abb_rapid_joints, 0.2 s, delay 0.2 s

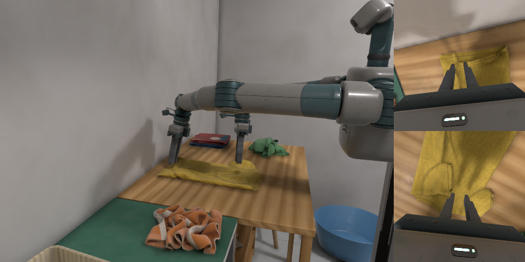R joints 80 37 -87 119 -98 82 -112, 515 -104 817, 1 15 -99, 25 -96 -14, 30. L joints 91 0 -106 52 -91 74 -130, 788 -6 815, 19 7 -98, -5 -100 -8, 26. Torso joints 622. Base. Camera 334 1135 1254, 28 -93 -24, -96 -29 1
T_ROB_R: MoveAbsJ [79.8,36.8,-87.2,118.9,-98.3,82.4,-112.4], vmax, fine, tool0;
T_ROB_R: g_MoveTo 30.1;
T_ROB_L: MoveAbsJ [91.1,0.3,-106.4,52.2,-90.6,74.2,-129.9], vmax, fine, tool0;
T_ROB_L: g_MoveTo 26.4;
Set_torso [622.0];
Set_base [0.0,0.0,0.0];

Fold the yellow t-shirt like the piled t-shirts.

T_ROB_R: MoveAbsJ [84.8,38.5,-85.7,117.9,-92.9,88.2,-112.6], vmax, fine, tool0;
T_ROB_L: MoveAbsJ [94.8,5.5,-104.1,63.2,-89.1,74.8,-124.9], vmax, fine, tool0;
Set_base [0.0,0.1,0.0];
